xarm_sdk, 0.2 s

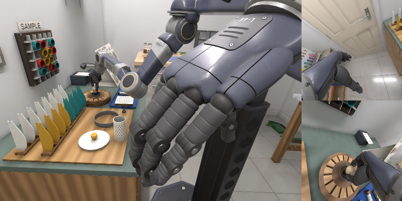R 430 -569 84, 1 0 -100, 35 -94 0, 15, tips 15 26 124, 15 69 126, 7 44 63, -10 42 57, -22 41 51. L 361 312 358, 0 0 -100, -100 0 0, 96, tips 15 12 123, 21 -106 124, 4 -106 125, -13 -107 122, -28 -104 102. Base. Camera 461 433 485, -34 -83 -44, -93 35 5
right.set_servo_cartesian([429.8, -569.0, 84.3, 179.9, -0.4, 20.7])
right.set_gripper_position(135)
right.move_thumb(15.1, 26.2, 124.1)
right.move_index(14.8, 68.6, 125.5)
right.move_middle(6.5, 44.4, 63.3)
right.move_ring(-10.1, 41.9, 56.6)
right.move_little(-21.8, 41.3, 51.3)
left.set_servo_cartesian([361.0, 311.6, 358.3, 179.9, -0.1, -90.0])
left.set_gripper_position(850)
left.move_thumb(15.1, 12.0, 123.1)
left.move_index(21.1, -105.7, 124.2)
left.move_middle(4.0, -106.2, 125.3)
left.move_ring(-12.5, -106.9, 121.5)
left.move_little(-28.1, -104.4, 102.2)
base.move(0.0, 0.0, 0.0)

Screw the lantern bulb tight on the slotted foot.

right.set_servo_cartesian([430.7, -568.7, 83.9, 179.8, 0.1, -3.3])
right.set_gripper_position(0)
right.move_thumb(16.1, 37.6, 121.4)
right.move_index(16.5, 56.0, 122.5)
right.move_middle(6.5, 44.4, 63.2)
right.move_ring(-10.1, 42.8, 55.7)
right.move_little(-21.0, 40.5, 51.4)
left.set_servo_cartesian([360.9, 311.6, 358.5, 180.0, -0.2, -90.0])
base.move(-0.1, 0.2, 0.0)
